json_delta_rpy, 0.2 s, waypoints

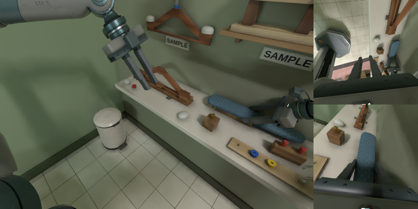R 724 -161 862, 37 62 -69, 92 -32 21, 71. L 510 219 1055, 4 -50 -86, 94 -28 21, 28. Base. Camera 133 33 1321, 70 30 -65, 39 -92 0

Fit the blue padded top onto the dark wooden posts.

{"right": {"position": {"x": -2.4, "y": 1.2, "z": 10.3}, "rotation": {"roll": -0.2, "pitch": 0.5, "yaw": 0.0}, "grip": 0.47}, "left": {"position": {"x": 0.4, "y": 0.1, "z": -0.2}, "rotation": {"roll": 0.1, "pitch": 0.1, "yaw": 0.0}}}
